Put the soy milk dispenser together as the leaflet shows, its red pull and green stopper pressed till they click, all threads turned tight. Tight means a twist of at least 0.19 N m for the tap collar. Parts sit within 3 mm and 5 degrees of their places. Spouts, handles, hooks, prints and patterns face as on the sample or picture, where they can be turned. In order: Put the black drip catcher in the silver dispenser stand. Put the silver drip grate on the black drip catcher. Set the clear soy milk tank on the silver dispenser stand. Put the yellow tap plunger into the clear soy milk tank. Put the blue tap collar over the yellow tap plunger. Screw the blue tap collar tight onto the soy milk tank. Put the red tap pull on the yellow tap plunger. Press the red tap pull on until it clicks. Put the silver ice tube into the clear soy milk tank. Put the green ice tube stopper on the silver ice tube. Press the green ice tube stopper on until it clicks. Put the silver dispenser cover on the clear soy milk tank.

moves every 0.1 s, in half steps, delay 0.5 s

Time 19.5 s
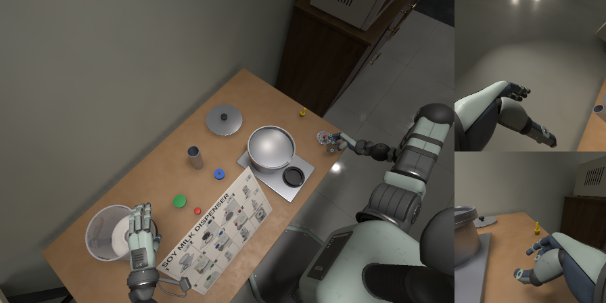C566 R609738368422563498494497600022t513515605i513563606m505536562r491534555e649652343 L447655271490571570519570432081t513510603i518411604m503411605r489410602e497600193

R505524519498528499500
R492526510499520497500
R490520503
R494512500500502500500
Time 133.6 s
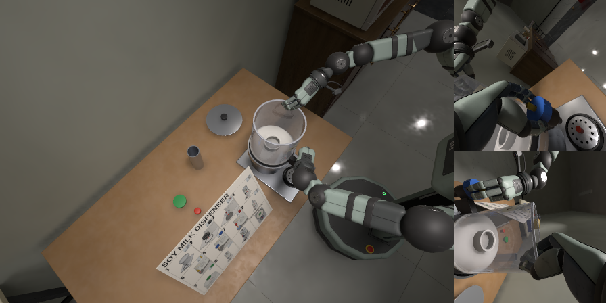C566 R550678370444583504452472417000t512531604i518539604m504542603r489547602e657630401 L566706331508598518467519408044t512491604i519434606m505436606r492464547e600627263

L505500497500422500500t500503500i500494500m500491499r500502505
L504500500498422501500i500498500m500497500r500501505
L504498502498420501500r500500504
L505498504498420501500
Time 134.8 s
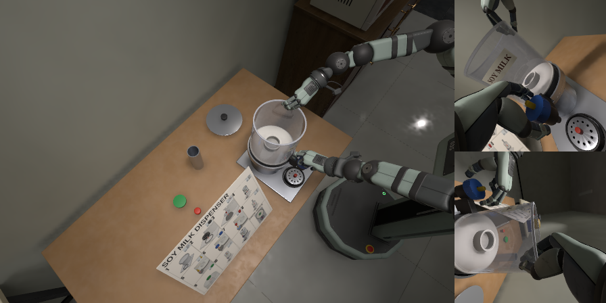C566 R550678370444583504452472417000t512531604i518539604m504542603r489547602e657630401 L567706330483598509587520455059t512496604i520425606m505425605r492466555e616606281

L500498504501418502500
L498500504501420502500
L498500501498424501500
L501500502499452498500
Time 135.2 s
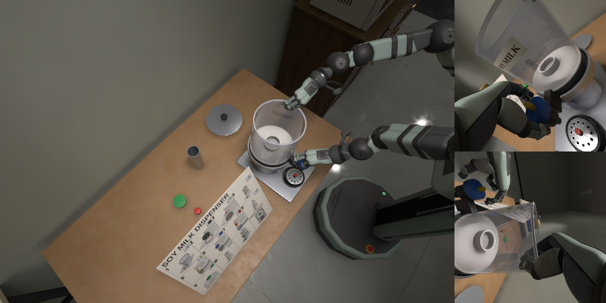C566 R550678370444583504452472417000t512531604i518539604m504542603r489547602e657630401 L567706331480598498597520510059t512496604i520425606m505425605r492466555e624610306

hold
Rt509537477m501488492 L502498496500498500500
hold
hold
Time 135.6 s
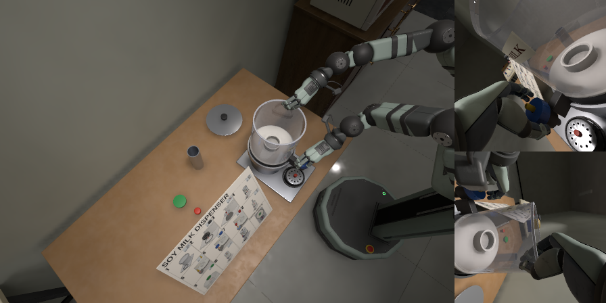C566 R550678370444583504452472417000t512531604i518539604m504542603r489547602e657630401 L566706332485598485569521569059t512496604i520425606m505425605r492466555e625622320

hold
L502496496500502500500t500496500i500502500m501503500
L503496493500504500500t500494500i500503500m501505500
L504496495500506500500i500503500m500505500
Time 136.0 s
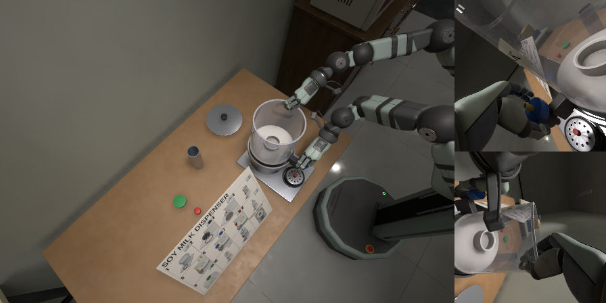C566 R550678370444583504452472417000t512531604i518539604m503542603r489547602e657630401 L567706332487598484564520574059t512496604i520425606m505425605r492466555e626624322

L503498498500510500500t500495500i500504500m500505500
L502500499500518500500t500495500m500505500
L503500498500528500500t500500501i500504500m500505500
L502500496500548500500t500501500i500504500m500505500e492466462
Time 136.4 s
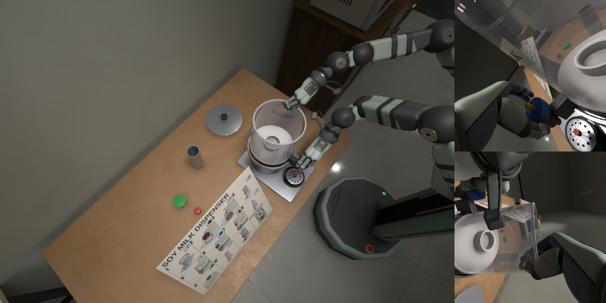C566 R550678370444583504452472417000t512531604i518539604m503542603r489547602e657630401 L567706332487598484565521573054t512493604i520426606m506428605r492466555e626623321

L502500496500566500500i500504500m500501500
L505500497502574499500t500501500i500505500
L506498498502578499500i500505500
L504498500500578500500t500491499i500505499m500506498r500500499
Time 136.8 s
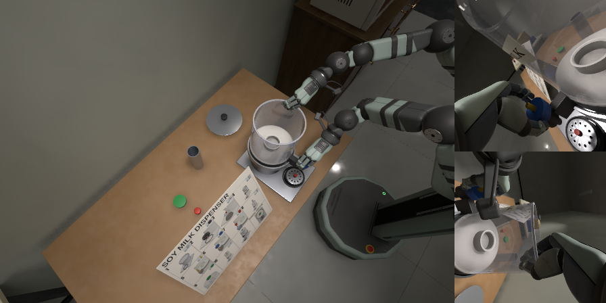C566 R550678370444583504452472417000t512531604i518539604m503542603r489547602e657630401 L567706332485598486574521564046t513490605i520430606m505433606r492466555e626620318

L504500500501574502500t501480497i500509498m500510497r500500498
L503498498503554501500t502473494i499513497m500513496r500500497
L503496498501536502500t502475495
R504498500500500500500i498484491 L503498501500500500500t502475494i499515497m499514496r500500498
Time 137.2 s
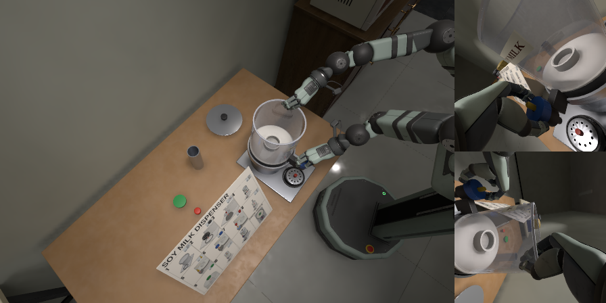C566 R550678370444583504452472417000t512531604i518539604m503542603r489547602e657630401 L567706331480598497598520509045t513492605i520434606m505434606r492466555e624609305

Lr500500498
L504498502r500500498
R503498501
Lr500500498
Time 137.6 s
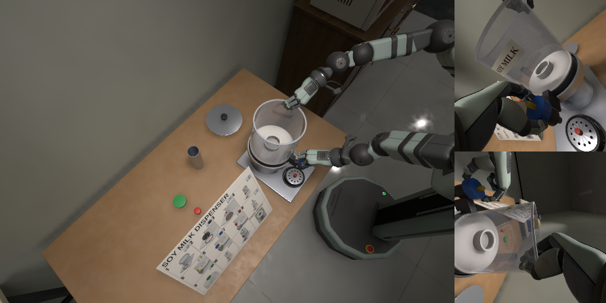C566 R550678370444583504452472417000t512530604i518539604m503542603r489547602e657630401 L567706331480598505595521476040t513488604i520434605m505436605r492466553e620606290

Lt503476495r500499498
L501498502500504500500t503483498i498511499m500510498r500499498
L500498504500512500500i498511498r500499498
L502498503501532502500t503482497
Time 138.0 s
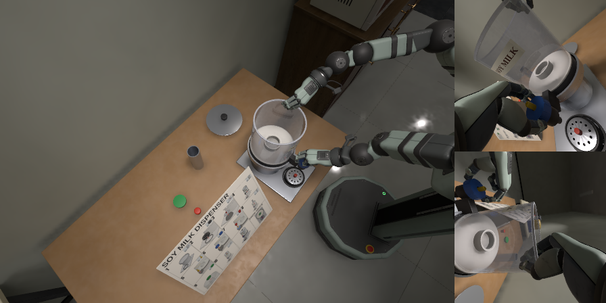C566 R550678370445583504453473416000t512531604i518539604m503542603r489547602e657630401 L567706331480598504596520481040t512488604i521435605m505436605r492466550e620606292

L503500501500556500500r500499499
L503500498500568500500t502480497i499509499
L503498498501572502500r500499499
L503498498501574502500t502480496i499511498
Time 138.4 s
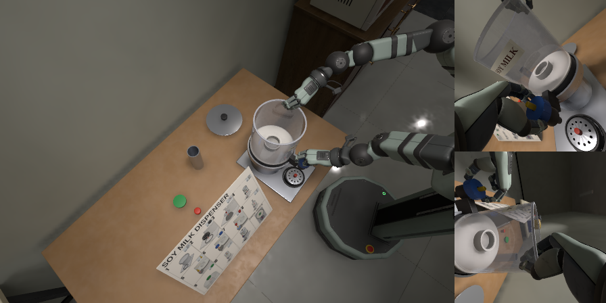C566 R550678370445583504452473416000t512531604i518539604m503542603r489547602e657630401 L567706332481598504595520477041t512489605i520435605m505437605r492465548e620606290

Rm502487491 L502498499501576502500t502477496i499513498m501511497
L502496499501576502500t501481497i500511498m501509497
L501496502501574502500
L501498502501574502500
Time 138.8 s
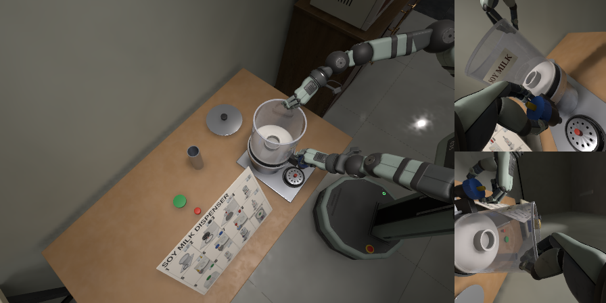C566 R550678370445583504452473416000t512531604i517539604m503542603r489547602e657630401 L567706332485598512575519437040t513489605i519435606m504437605r492464547e613609269

L501496502501574502500
L501496502501574502500
L502498503500574500500
L503498501500554500500t500479496m500509497
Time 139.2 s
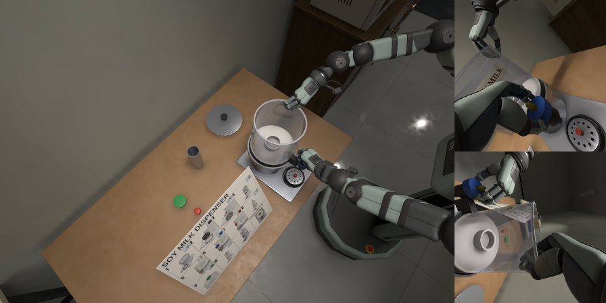C566 R550678370445583504452473416000t512531604i517539604m504542603r489547602e657630401 L567706332494598519530520407040t514489605i520435605m505437605r492464546e608617257

L503498501500524500500t500481496
L506496501500506500500
Lt500481497
hold
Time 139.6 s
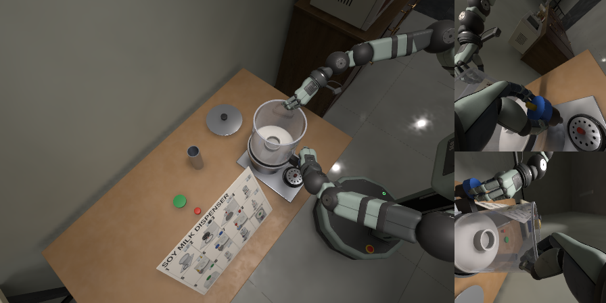C566 R550678370445583504452473416000t512531604i518539604m504542603r489547602e657630401 L566706332504598519476520405040t514489605i520435605m505437605r492464546e601625262

hold
hold
L505496504
hold
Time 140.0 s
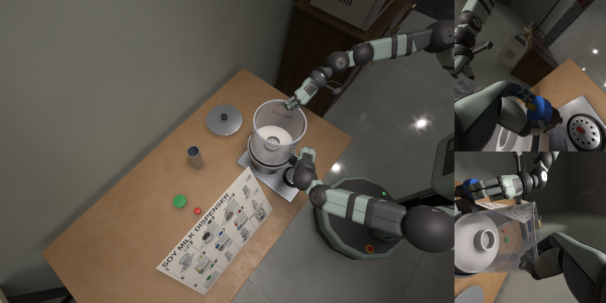C566 R550678370445583504452473416000t512531604i518539604m504542603r489547602e657629401 L567706332506598519465520408041t513490604i520436605m506437605r492464546e600627264

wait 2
Lt501486498i499506499m500506498
L504496502500498500500t500496500i500502500m500502500
Lt500501500i500499500m500499500
L503496501502496499500
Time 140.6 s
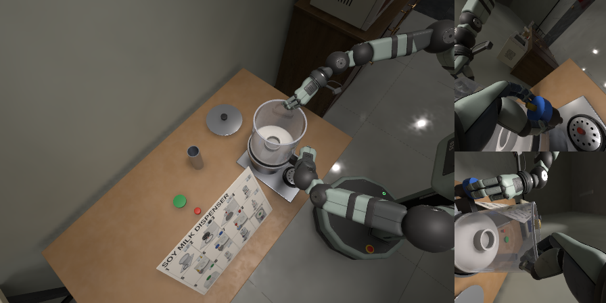C566 R550678370445583504452473416000t512531604i518539604m504542603r489547602e657630401 L567706332506598518465520408041t513490604i520436605m506438605r492464546e600627264

L503496501502490499500i500499500m500499500
L504498500502480499500t500499500i500498500m500499500
L503498498502456499500t500502500i500496500m500496500
L505500497502434499500t501506500i500492500m500491500r500501503
L508500497500424500500t501507500i500492500m500490500r500502505e527466471
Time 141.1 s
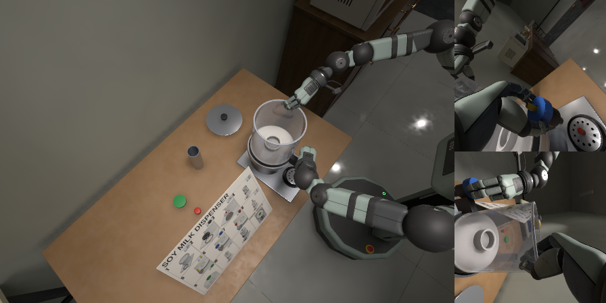C566 R550678370445583504452473416000t512531604i518539604m504542603r489547602e657630401 L567706332506598519468520407044t513493604i520435605m506436605r492464546e600627263

L506500498500420500500t500504500r500502506
L504498500500420500500t500499500r500501505
L503498501498422501500r500500504
L504498502498422501500
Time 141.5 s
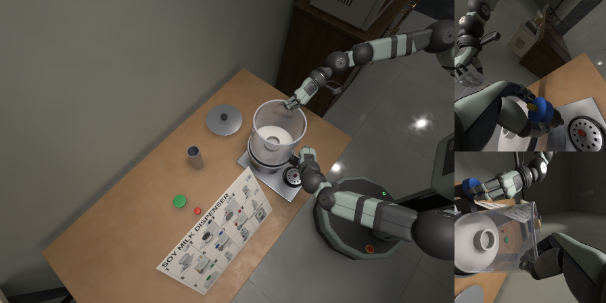C566 R550678370445583504453473416000t512531604i518539604m504542603r489547602e657630401 L567706332501598521497522402051t513495604i520431605m506432605r492464547e604621259

L504500502500420500500
L504500502500422500500r500500501
L502498503500424500500
L500498504500422500500
